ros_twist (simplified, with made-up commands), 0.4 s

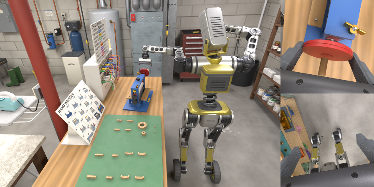R 395 -80 361, 0 0 -100, 0 -100 0, 110. L 330 498 200, -45 6 -89, 14 99 0, 89. Base. Camera -1138 393 833, 86 9 -50, 8 -100 -4

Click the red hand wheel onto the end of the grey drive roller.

right_twist: {linear: {x: 0.000, y: 0.000, z: 0.000}, angular: {x: 0.00, y: 0.00, z: 0.00}}
right_gripper: {position: 0.110}
left_twist: {linear: {x: 0.036, y: 0.026, z: -0.186}, angular: {x: 0.09, y: 0.65, z: 0.01}}
left_gripper: {position: 0.078}
cmd_vel: {linear: {x: 0.000, y: 0.000}, angular: {z: 0.000}}
